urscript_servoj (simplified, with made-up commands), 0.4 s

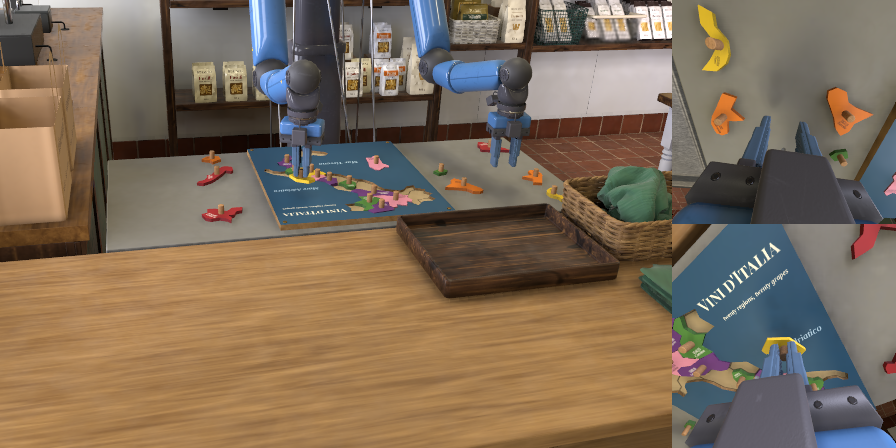R joints 3 8 104 0 -112 26, 473 -238 58, 0 0 -100, -49 -87 0, 12. L joints 8 17 91 0 -107 -20, 529 277 49, 0 0 -100, -21 -98 0, 38. Torso joints 752. Base. Camera 2021 -760 719, -84 33 -44, 35 94 4
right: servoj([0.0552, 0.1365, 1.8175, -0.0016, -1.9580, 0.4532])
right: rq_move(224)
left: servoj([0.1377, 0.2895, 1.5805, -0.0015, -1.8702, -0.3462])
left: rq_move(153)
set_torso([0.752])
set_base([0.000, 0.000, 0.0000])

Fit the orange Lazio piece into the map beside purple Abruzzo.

right: servoj([0.0594, 0.1371, 1.8150, -0.0007, -1.9562, 0.4492])
right: rq_move(254)
left: servoj([0.1340, 0.2899, 1.5811, -0.0022, -1.8714, -0.3428])
set_base([-0.003, 0.085, -0.0012])
